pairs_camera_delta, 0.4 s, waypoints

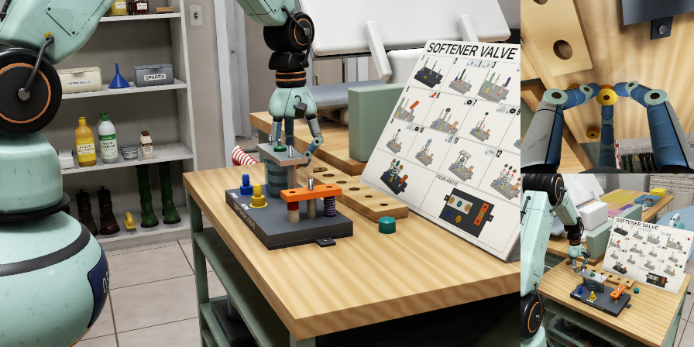R 69 -27 1212, 6 96 26, -92 -5 38, 24, tips 0 -20 146, 17 9 146, -18 10 146. Base. Camera 340, -5 -96 -26

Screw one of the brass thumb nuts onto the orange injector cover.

position x=-2 y=-53 z=-79 rotation rx=+0.0 ry=+0.1 rz=+0.1 grip=-15 thumb thumb_x=+0 thumb_y=+11 thumb_z=-5 index index_x=-15 index_y=-8 index_z=-8 middle middle_x=+15 middle_y=-9 middle_z=-8 | base forward=+0 left=+0 turn_left=+0.0
